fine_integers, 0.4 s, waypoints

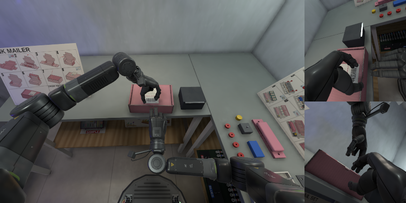R 422 -7 847, 87 -1 -49, 49 -1 87, 31, tips 15 24 124, 24 70 126, 6 70 125, -10 40 66, -22 39 59. L 480 10 898, -20 3 -98, -49 86 12, 47, tips 15 -17 125, 24 -77 125, 7 -82 127, -10 -40 66, -21 -39 60. Base. Head 0 50. Camera 87 1 1383, 61 0 -79, 0 -100 0
42183,-737,84719,15843,15639,9138,3077,1456,2416,12423,2366,7008,12550,613,6979,12505,-986,4007,6577,-2160,3913,5944,48039,996,89815,7739,-28491,-1166,4701,1469,-1744,12466,2355,-7654,12530,713,-8235,12741,-982,-3993,6571,-2147,-3908,5956,0,0,0,-17,8710

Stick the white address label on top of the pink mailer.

40188,-8427,91708,15885,17228,8509,4967,1457,1433,12417,2366,7879,12546,612,7933,12504,-989,4009,6575,-2141,3913,5948,46837,8263,95942,9664,-28808,227,5054,1478,-1411,12463,2351,-7939,12523,613,-8035,12540,-926,-4002,6587,-2102,-3972,5964,-1,0,0,-47,8701
